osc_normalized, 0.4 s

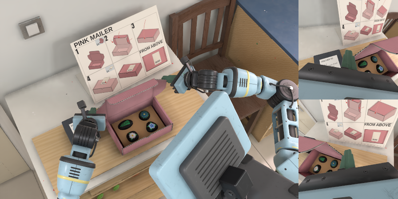R 668 -171 185, 75 32 -58, 39 -92 0, 0. L 702 148 185, 66 -47 -59, -58 -82 0, 0. Base. Camera 41 391 1355, 42 -33 -85, -58 -82 3

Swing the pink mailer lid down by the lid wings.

[-0.189, 0.180, -0.044, 0.000, 0.000, 0.000, 1.00, -0.225, -0.138, -0.038, 0.000, 0.000, 0.000, 1.00, 0.000, 0.000, 0.000]
